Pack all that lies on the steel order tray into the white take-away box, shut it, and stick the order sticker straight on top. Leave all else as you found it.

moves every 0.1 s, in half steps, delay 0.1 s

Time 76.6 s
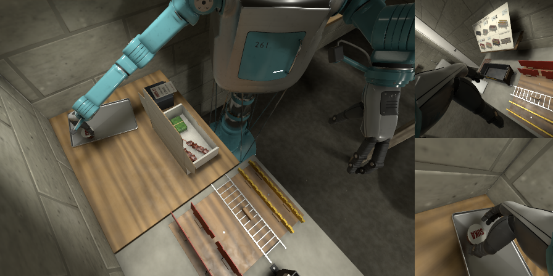C560 R377711375499600491415504553069t515505625i521588626m504589625e448635412 L579594303500600500492500600096t515512623i521394624m504394625e633584356

R502530501
R502516501
hold
hold
hold
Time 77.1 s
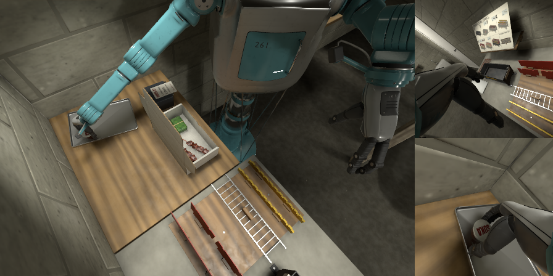C560 R377717375499600491415504553069t515505625i521588626m504589625e449635408 L579594303500600500492500600096t515512623i521394624m504394625e633584356

Rt500504500i500496500m500495500
hold
Rt500504500i500496500m500495500
Rt500504500i500496500m500495500
Ri500496500m500495500
Rt500504500i500495500m500495500
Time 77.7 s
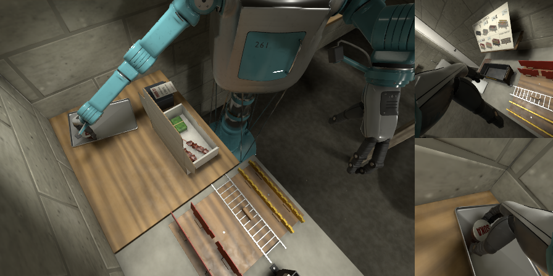C560 R377717375499600491415504553056t515510625i521582626m504581625e449635408 L579594303500600500492500600096t515512623i521394624m504394625e633584356

Rt500504500i500495500m500495500
Rt500504500i500495500m500495500
Rt500504500i500495500m500495500
Rt500504500i500494500m500495500
Rt500499500i500494500m500499500
